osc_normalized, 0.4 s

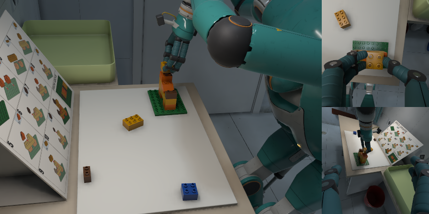R 291 -393 302, 56 73 -38, 81 -40 42, 126, tips 0 -75 146, 12 74 147, -12 74 147. L 422 -160 131, 31 0 -95, -6 -100 -2, 26, tips 0 21 145, 12 -22 147, -12 -22 147. Base. Camera 695 657 586, -25 -78 -58, -96 26 6

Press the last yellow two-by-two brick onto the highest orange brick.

[0.000, 0.000, 0.000, 0.000, 0.000, 0.000, -1.00, 0.000, 0.000, 0.000, 0.000, 0.000, 0.000, 0.000, 0.000, 0.000, -0.050, -0.057, -0.048, 0.000, 0.000, 0.000, 0.83, 0.000, 0.000, 0.000, 0.000, 0.000, 0.000, 0.000, 0.000, 0.000, 0.000, 0.000, 0.000]
